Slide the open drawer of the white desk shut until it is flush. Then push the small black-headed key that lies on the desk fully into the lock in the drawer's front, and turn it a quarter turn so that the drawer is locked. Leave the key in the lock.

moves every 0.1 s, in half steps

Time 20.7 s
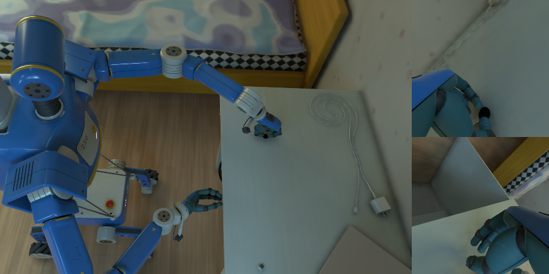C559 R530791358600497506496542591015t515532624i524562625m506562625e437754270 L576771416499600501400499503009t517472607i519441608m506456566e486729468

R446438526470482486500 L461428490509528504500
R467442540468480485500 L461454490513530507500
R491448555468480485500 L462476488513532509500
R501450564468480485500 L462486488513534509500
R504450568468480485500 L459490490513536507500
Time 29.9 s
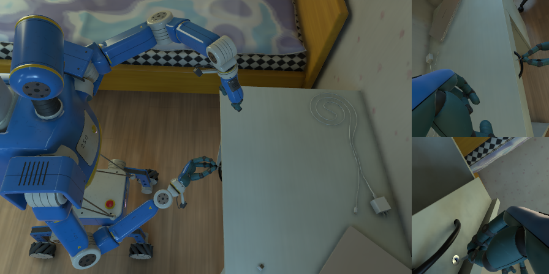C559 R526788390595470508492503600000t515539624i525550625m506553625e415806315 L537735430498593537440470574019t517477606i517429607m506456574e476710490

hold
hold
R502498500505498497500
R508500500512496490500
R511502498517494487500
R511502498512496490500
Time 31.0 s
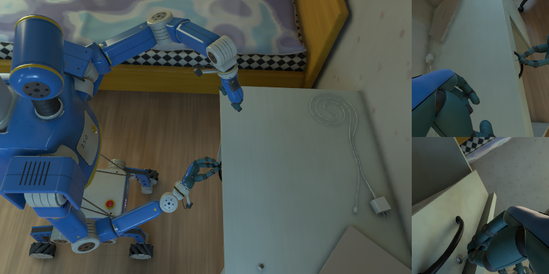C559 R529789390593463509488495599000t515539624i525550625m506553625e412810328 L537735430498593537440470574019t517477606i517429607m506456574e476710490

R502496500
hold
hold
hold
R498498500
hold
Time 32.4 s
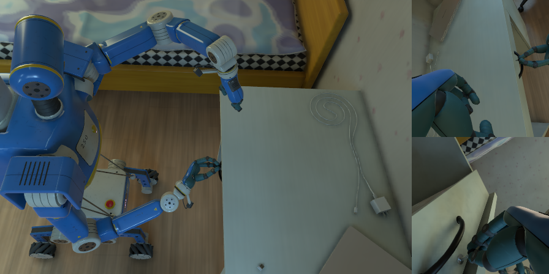C559 R530789391593463509489495599000t515539624i525550625m506553625e412810329 L537735430498593537440470574019t517477606i517429607m506456574e476710490

hold
R500496498
R501496496
R501496494
R503498495
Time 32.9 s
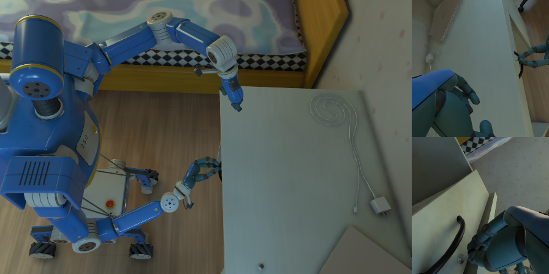C559 R530788390593463509488495599000t515539624i525550625m506553625e413810329 L537735430498593537439470574019t517477606i517429607m506456574e476710490

R503498495
R500496498t505519492
R500496502
R502498502500500502500
R502498502501500504500
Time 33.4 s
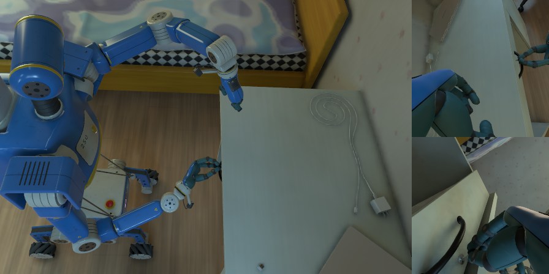C559 R530789390593464509488495599000t515539624i525550625m506553625e413810328 L537735430498593537439470574019t517477606i517429607m506456574e476710490

R500494500500500510500
R498490500501500516500
R498486500499500524500
R500484500500500529500
R502482498499500533500
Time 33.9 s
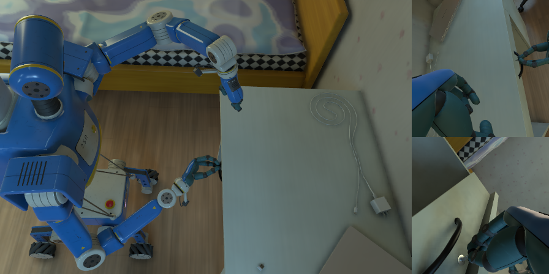C559 R530787391598480509490493599000t515539624i525550625m506553625e419805314 L537735430498593537439470574019t517477606i517429607m506456574e476710490

R504482499501500533500
R505486497499500524500
R505492497500500512500
hold
hold
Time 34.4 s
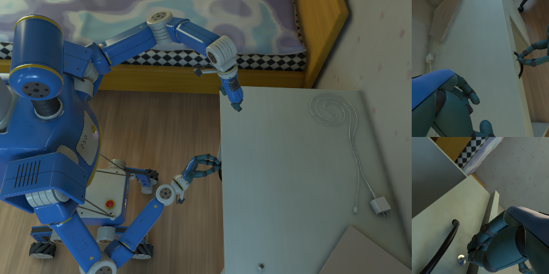C559 R530786390599493509491492599000t515539624i525550625m506553625e433793298 L537735430498593537439470574019t517477606i517429607m506456574e476710490

hold
hold
R502498498
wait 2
R502498498
R500500498
hold
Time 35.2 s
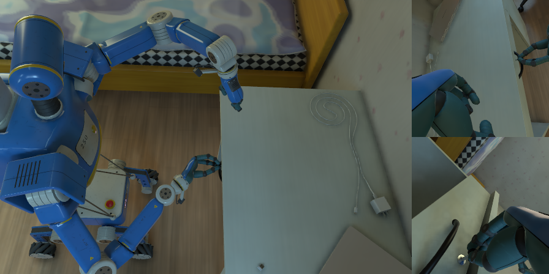C559 R530786390599493509491492599000t515539624i525551625m506553625e432793298 L537735430498593537439470574019t517477606i517429607m506456574e476710490

Rt504519492i495488495
R500496500
R500496500
Ri498489495m500492496
hold
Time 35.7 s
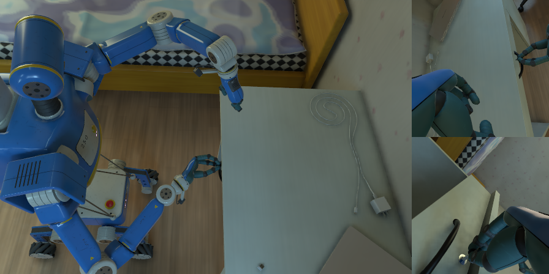C559 R530786390599494509491492599000t515539624i523551626m506553625e433793298 L537735430498593537440470574019t517477606i517429607m506456574e476710490

hold
R500498500
R504498501
R506498499
R508496500
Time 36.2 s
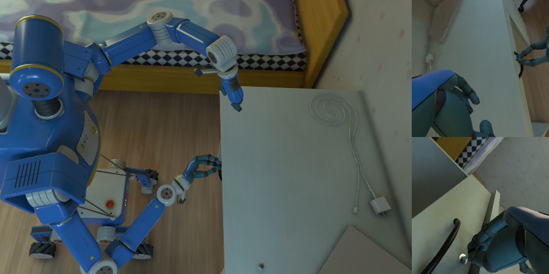C559 R531786390599493509491492599000t515539624i525551625m506553625e433793298 L537735430498593537439470574019t517477606i517429607m506456574e476710490

R510496500
R512498500
R510498500
R508498500
R508498500
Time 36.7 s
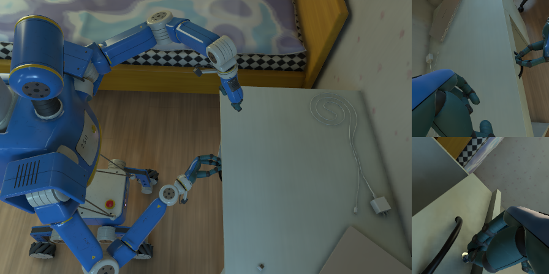C559 R533786390599493509491492599000t515539624i525551625m506553625e434792299 L537735430498593537439470574019t517477606i517429607m506456574e476710490

R510498500
R511498498
R510498500
R508498500
R508498500
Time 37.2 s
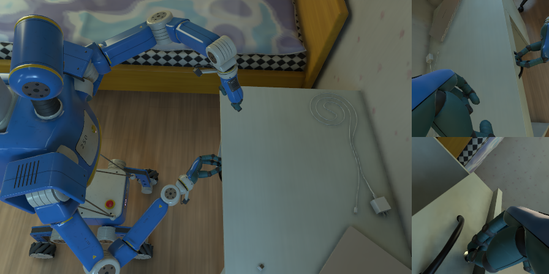C559 R534786390599493509491492599000t515539624i525550625m506553625e435792299 L537735430498593537439470574019t517477606i517429607m506456574e476710490

hold
R510498500
hold
R511498498
R500498500
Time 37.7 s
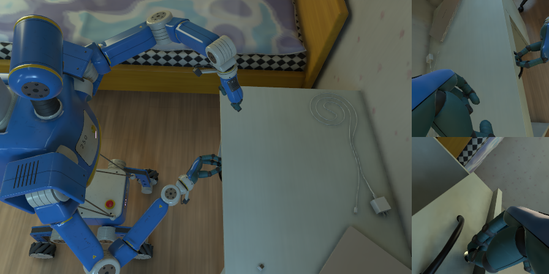C559 R534786390599493509490491599000t515539624i525550625m506552625e435792299 L536734429498593537439470574019t517477606i517429607m506456574e476710489

hold
hold
hold
hold
hold
R502498500488500500500t504523491i495487495m499491496
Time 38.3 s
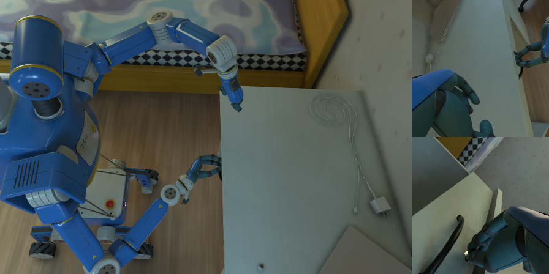C559 R534786390599493509491492599000t515539624i525550625m506553625e435792299 L537735429498593537439470574019t517477606i517429607m506456574e476710490

R502498500473500501500t505530486i494484493m499487494
R502496502451498500500t506531485m499487493
R502496500434500501500t506531484
R502498498422500500500i492484492m496489494
R502498498418500500500
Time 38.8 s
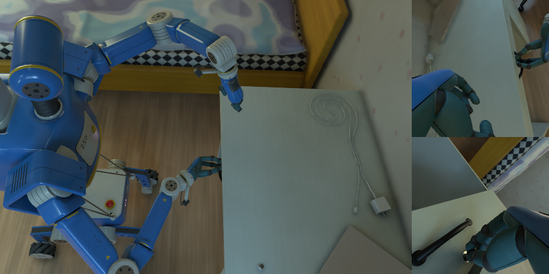C559 R534786391599497511491531595000t516539624i527549625m508552625e457764289 L537735429498593537439469574019t517477606i517429607m506456574e476710490

R502498498416500501500
R502498498418500502500i493484492m500486492
R502498498418500502500
R500500498418500502500
R500500498418502502500
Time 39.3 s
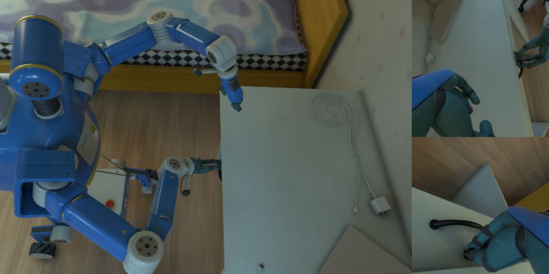C559 R534786391599503511491583554000t516541623i524551626m505551625e476733299 L537735430498593537439470574019t517477606i517429607m506456574e476710490

R501500496418502502500
R501500496422502500500
R501500496433500500500t503529486i494481491m500489493
R501500494445500501500
R501500494457502501500t501529486i493479490m500494497
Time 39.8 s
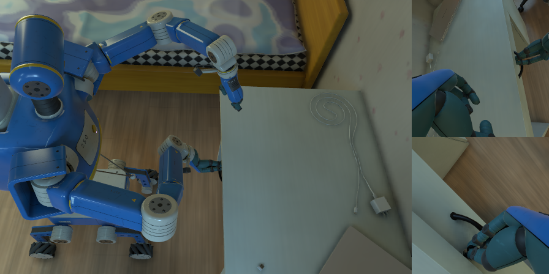C559 R534786391599509507491600499000t519542623i526553626m505544620e485720319 L537735430498593537439470574019t517477606i517429607m506456574e476710490

R502500492476502499500t500529485i492477488m500500501
R502500492490502500500
hold
Ri493477489m501502501
hold
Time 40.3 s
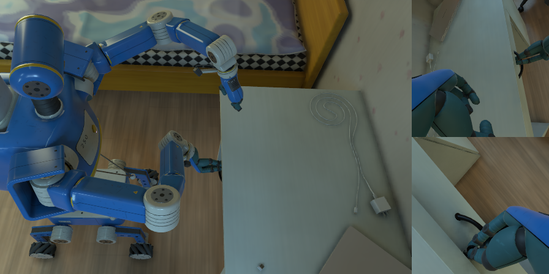C559 R534786391599509506491599488000t519542623i525553626m505543621e486719323 L537735430498593537439470574019t517477606i517429607m506456574e476710490

R498498498500500500500
Rt499528485i493476488m500503502
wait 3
Rt498527486
R498498500
Rm501504503
hold
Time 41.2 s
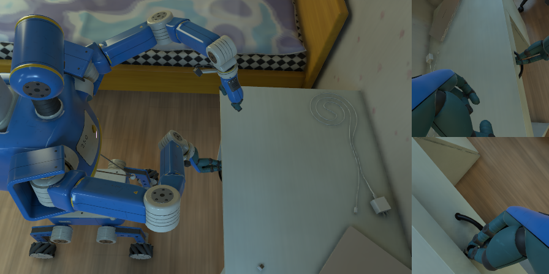C559 R534786391599510505491599488000t518543623i525554627m505544621e486718324 L537735430498593537440470574019t517477606i517429607m506456574e476710490

hold
Rt497517493i496484494m500503502
Rt499503499i499497499m500501500
Rt500498500i499502500m500502500
Rt500496500i500504500m500504500
Rt499493500i500508499m500510502
Rt497491500i499507499m501515504
Ri499503499m501517505
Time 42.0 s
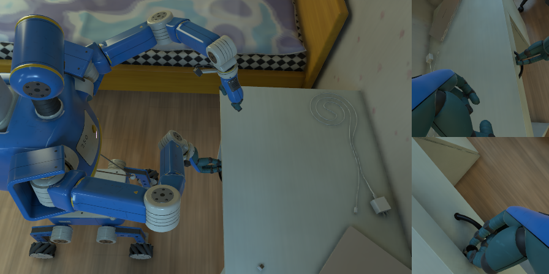C559 R534786391599510505491599488004t518537623i524561626m505552622e486719324 L537735430498593537439470574019t517477606i517429607m506456574e476710490

Rt497492501m501514504
R500494498t497492502i500498500m500504502
R501498496t497491502m500498500
R499500494t497491502
R493500496t498491502
